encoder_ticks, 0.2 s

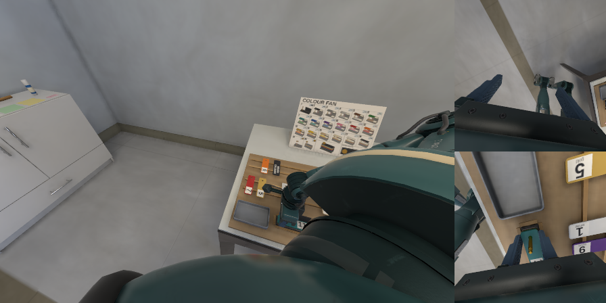R joints 64 94 -117 132 -129 53 14, 198 -368 43, 0 0 -100, 61 -79 0, 34. L joints 140 64 -123 105 113 -98 36, 405 340 400, 0 0 -100, 0 -100 0, 110. Torso joints 341. Base. Head -35 41. Camera 99 -48 612, 62 -43 -66, -57 -82 0
2777,3114,722,3547,576,2645,2206,34,3642,2776,648,3242,3332,937,2461,110,341,0,0,2048,1655,2518

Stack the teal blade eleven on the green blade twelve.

2777,3116,722,3547,576,2645,2204,49,3642,2775,648,3242,3332,937,2461,110,341,0,0,2048,1656,2517
